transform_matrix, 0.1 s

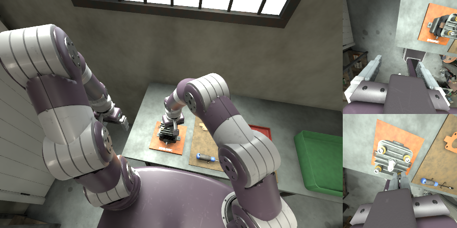R 396 88 975, -1 0 -100, 50 -87 0, 9. L 298 332 1089, 0 0 -100, 0 -100 0, 94. Base. Camera 11 16 1717, 54 11 -84, 21 -98 0
right matrix: 0.867 0.499 -0.006 0.396 0.499 -0.867 0.001 0.088 -0.005 -0.004 -1.000 0.975; gripper: 0.009
left matrix: 1.000 0.000 -0.002 0.298 0.000 -1.000 -0.001 0.332 -0.002 0.001 -1.000 1.089; gripper: 0.094
base: 0.000 0.000 0.000

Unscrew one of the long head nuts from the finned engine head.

right matrix: 0.533 0.846 0.002 0.397 0.846 -0.533 0.001 0.090 0.002 0.001 -1.000 0.975; gripper: 0.000
left matrix: 1.000 0.000 -0.001 0.298 0.000 -1.000 -0.001 0.332 -0.001 0.001 -1.000 1.089
